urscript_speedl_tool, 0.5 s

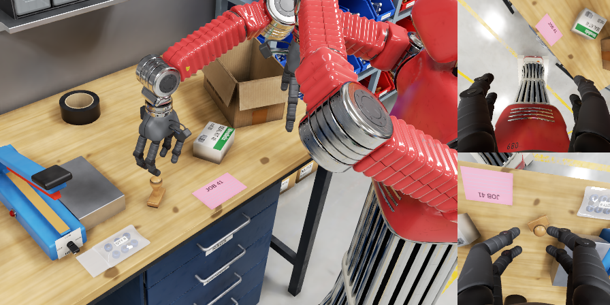R -104 810 940, 1 100 0, -60 0 -80, 43, tips 18 -30 146, 18 29 147, -18 29 147, -18 -29 147. L 185 597 897, 0 100 0, 1 0 100, 126, tips 18 74 147, 18 -74 147, -18 -74 147, -18 74 147. Camera 928, 5 63 77, 100 -7 0

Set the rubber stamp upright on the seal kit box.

speedl(in_tool([0.001, 0.019, 0.011, 0.00, 0.00, 0.00]), a=5) # right
rq_move(167) # right
set_thumb([0.000, 0.000, 0.000]) # right
set_index([0.000, 0.000, 0.000]) # right
set_middle([0.000, 0.000, 0.000]) # right
set_ring([0.000, 0.000, 0.000]) # right
speedl(in_tool([0.000, 0.000, 0.000, 0.00, 0.00, 0.00]), a=5) # left
rq_move(0) # left
set_thumb([0.000, 0.000, 0.000]) # left
set_index([0.000, 0.000, 0.000]) # left
set_middle([0.000, 0.000, 0.000]) # left
set_ring([0.000, 0.000, 0.000]) # left
